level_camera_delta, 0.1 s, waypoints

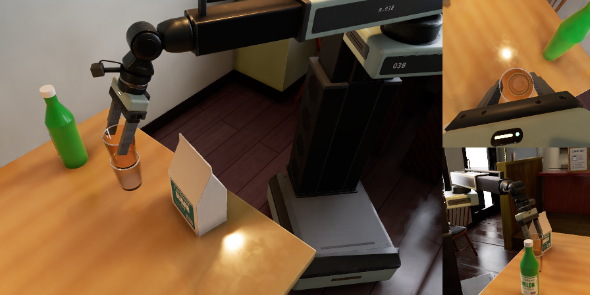R -252 601 635, -36 91 -22, -53 -1 85, 71. Camera 770, 0 70 71, 100 0 0

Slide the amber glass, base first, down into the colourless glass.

R500508500500500500490
